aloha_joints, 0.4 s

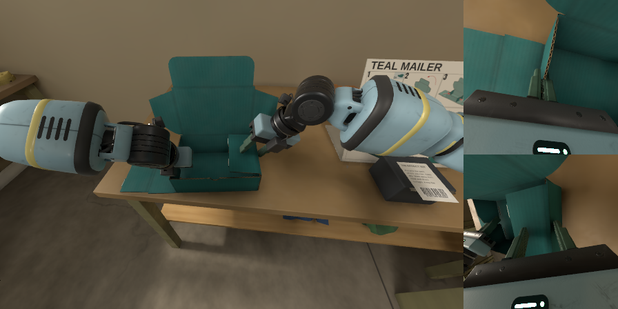R joints 118 36 -83 103 85 -65 62, 556 -59 88, 21 45 -87, 15 -89 -42, 49. L joints 137 36 -118 116 57 -65 93, 559 160 26, 51 2 -86, 3 -100 0, 3. Torso joints 299. Base. Head 0 48. Camera 224 0 438, 67 0 -74, 0 -100 0
[2.383, 0.633, -2.053, 2.025, 1.002, -1.139, 1.615, 0.02, 2.062, 0.624, -1.454, 1.806, 1.480, -1.132, 1.080, 0.45, 0.299, 0.000, 0.000, 0.000, 0.001, 0.836]

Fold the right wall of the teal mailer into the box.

[2.373, 0.629, -2.057, 2.007, 1.014, -1.129, 1.600, 0.03, 2.165, 0.443, -1.624, 1.858, 1.164, -1.390, 1.403, 0.36, 0.298, 0.000, 0.000, 0.000, 0.001, 0.836]
